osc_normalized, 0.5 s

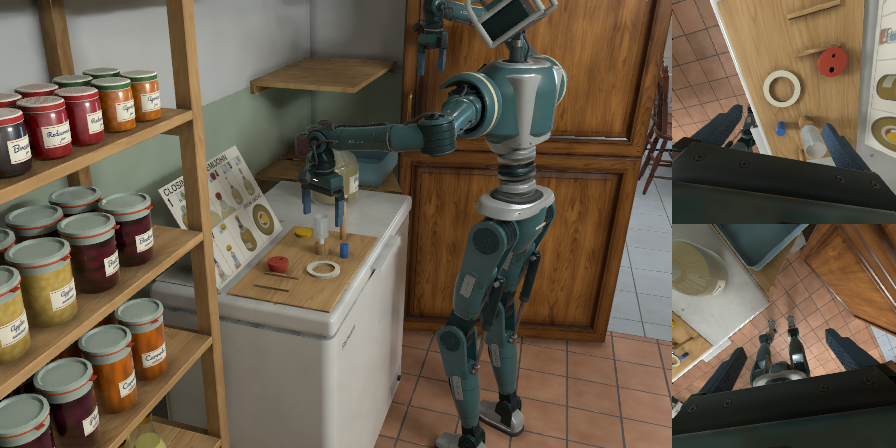R 399 -120 444, 0 0 -100, 0 -100 0, 110. L 227 606 171, 0 -1 -100, 100 -4 0, 110. Base. Camera -842 1729 817, 62 -68 -40, -74 -67 0

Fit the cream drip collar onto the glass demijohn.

[0.000, 0.000, 0.000, 0.000, 0.000, 0.000, -1.00, -0.001, 0.001, -0.324, 0.000, 0.000, 0.000, -1.00, 0.000, 0.000, 0.000]
